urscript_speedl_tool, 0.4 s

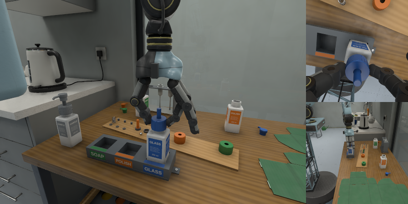R 16 175 381, 1 100 1, 98 0 -20, 34, tips 0 -29 175, 30 94 177, 0 28 177, -30 95 177. Base. Camera 339, 0 32 95, 100 0 0

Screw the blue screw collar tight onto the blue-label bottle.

speedl(in_tool([0.000, 0.002, 0.000, 0.00, -0.02, 0.29]), a=5)
rq_move(223)
set_thumb([0.000, 0.000, 0.000])
set_index([0.000, 0.000, 0.000])
set_middle([0.000, 0.000, 0.000])
set_ring([0.000, 0.000, 0.000])
set_base([0.000, 0.000, 0.000])
